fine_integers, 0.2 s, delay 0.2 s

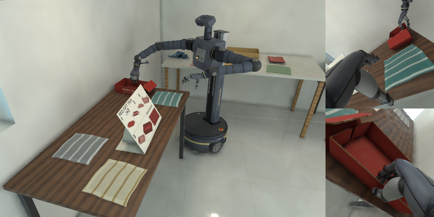R 675 -245 837, 0 0 -100, 70 71 0, 17, tips 15 31 125, 21 63 125, 4 63 125, -13 64 121, -28 65 109. L 437 276 945, 33 -28 -90, -69 59 -43, 96, tips 15 12 123, 21 -105 124, 4 -106 125, -13 -106 121, -28 -103 103. Base. Camera 1477 1629 1703, -43 -75 -50, -86 51 -1
67505,-24517,83657,11858,29078,39,1715,1514,3090,12469,2072,6307,12528,359,6303,12539,-1262,6374,12125,-2792,6546,10890,43749,27570,94529,-12098,26333,-5960,9600,1484,1229,12277,2080,-10544,12430,410,-10636,12538,-1281,-10639,12144,-2795,-10325,10286,0,0,0

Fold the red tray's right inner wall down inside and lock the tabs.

67545,-24577,85708,11864,29083,31,3034,1495,2404,12469,2073,6940,12529,357,6977,12539,-1263,7008,12127,-2792,7231,10889,46229,23320,94477,-11502,26456,-6392,9600,1485,1195,12299,2111,-10608,12407,416,-10656,12536,-1276,-10659,12138,-2818,-10453,10195,-2,0,2
